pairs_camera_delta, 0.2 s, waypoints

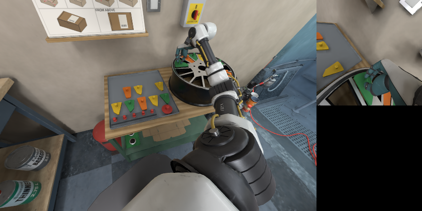R 147 -300 709, -6 60 80, -61 -65 45, 8, tips 14 35 124, 24 58 125, 6 59 125, -9 40 62, -20 38 55. Base. Head -40 49. Camera 1371, 5 -60 -80

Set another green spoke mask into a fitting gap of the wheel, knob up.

position x=+0 y=+2 z=+4 grip=-8 thumb thumb_x=+1 thumb_y=+12 thumb_z=-4 index index_x=-1 index_y=-6 index_z=-2 middle middle_x=+0 middle_y=-5 middle_z=-2 ring ring_x=+0 ring_y=+0 ring_z=+0 little little_x=+1 little_y=+0 little_z=+0 | base forward=+0 left=+0 turn_left=+0.0 | head pan=+0.1 tilt=+0.0
